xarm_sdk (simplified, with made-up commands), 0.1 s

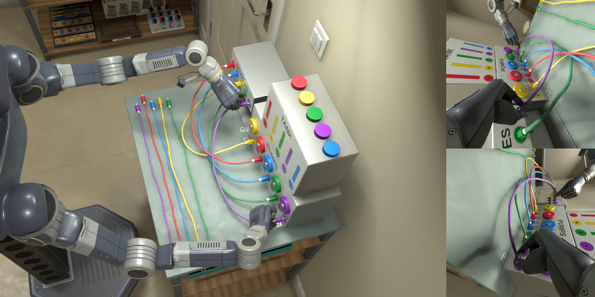R 700 -275 907, 71 0 -70, 1 100 0, 0, tips 14 37 125, 16 56 126, 6 45 64, -10 43 57, -22 42 52. L 702 125 1009, 56 6 -83, -10 100 1, 0, tips 10 -39 125, 17 -55 126, 7 -45 64, -10 -43 57, -22 -41 52. Base. Camera 331 -653 2194, 20 46 -87, 95 -30 6
right.set_servo_cartesian([699.6, -274.9, 907.5, 179.7, 45.4, 179.2])
right.set_gripper_position(0)
right.move_thumb(14.4, 37.2, 125.0)
right.move_index(16.0, 55.9, 126.4)
right.move_middle(6.3, 44.8, 63.7)
right.move_ring(-10.4, 42.8, 56.8)
right.move_little(-22.0, 41.5, 51.8)
left.set_servo_cartesian([702.0, 125.5, 1009.0, 179.2, 34.1, -174.9])
left.set_gripper_position(0)
left.move_thumb(10.2, -39.5, 124.6)
left.move_index(17.1, -54.5, 126.3)
left.move_middle(6.8, -44.6, 63.8)
left.move_ring(-9.9, -42.6, 56.8)
left.move_little(-21.6, -41.0, 51.7)
base.move(0.0, 0.0, 0.0)

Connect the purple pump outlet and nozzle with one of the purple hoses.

right.set_servo_cartesian([704.6, -275.4, 907.0, 179.8, 45.7, 179.0])
right.move_thumb(16.4, 55.2, 119.1)
right.move_index(19.0, 37.9, 119.4)
right.move_middle(6.8, 44.8, 62.8)
right.move_ring(-10.4, 42.8, 56.3)
right.move_little(-22.0, 41.5, 50.8)
left.set_servo_cartesian([706.6, 126.2, 1008.8, 179.2, 34.4, -174.8])
left.set_gripper_position(4)
left.move_thumb(16.2, -57.5, 118.6)
left.move_index(19.1, -37.5, 119.2)
left.move_middle(6.8, -44.6, 62.9)
left.move_ring(-10.5, -42.9, 56.4)
left.move_little(-21.6, -42.0, 50.7)
base.move(0.1, 0.0, 0.0)
